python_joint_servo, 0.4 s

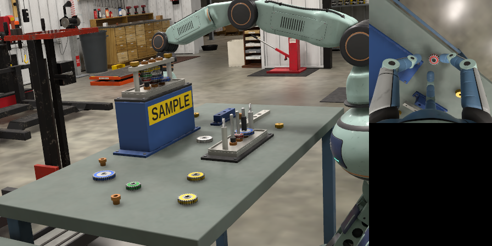R joints 28 61 43 16 71 76, 609 -272 47, 7 19 -98, -32 -93 -20, 43, tips 0 -30 146, 25 15 147, -25 15 146. Torso joints 272. Base. Camera 314 1521 438, 12 -96 -23, -99 -11 -8
arm.servo_j([0.483, 1.061, 0.757, 0.281, 1.243, 1.324])
arm.gripper.move(0.043)
arm.move_thumb(0.000, -0.030, 0.146)
arm.move_index(0.025, 0.015, 0.147)
arm.move_middle(-0.025, 0.015, 0.146)
torso.move(0.272)
base.move(0.000, 0.000, 0.000)

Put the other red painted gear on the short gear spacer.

arm.servo_j([0.484, 1.056, 0.771, 0.297, 1.237, 1.315])
arm.gripper.move(0.044)
arm.move_index(0.025, 0.015, 0.146)
arm.move_middle(-0.026, 0.015, 0.146)
